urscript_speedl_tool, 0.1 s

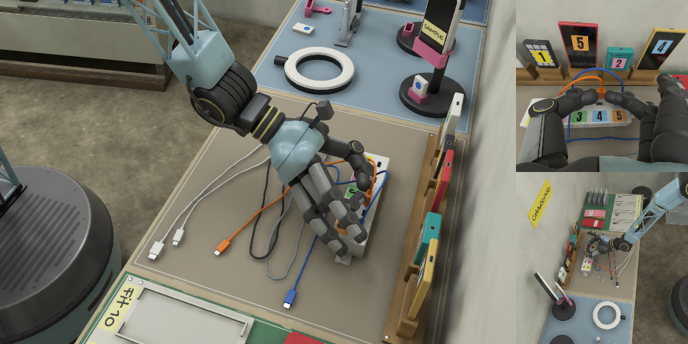R 168 637 542, 81 44 -39, -42 -3 -91, 9, tips 0 -18 159, 30 100 174, 0 14 161, -30 94 177. Camera 721, 0 73 68, 100 1 0

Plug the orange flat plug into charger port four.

speedl(in_tool([-0.019, 0.000, 0.007, 0.00, 0.00, 0.00]), a=5)
rq_move(255)
set_thumb([0.000, 0.000, 0.000])
set_index([0.000, 0.000, 0.000])
set_middle([0.000, 0.000, 0.000])
set_ring([0.000, 0.000, 0.000])
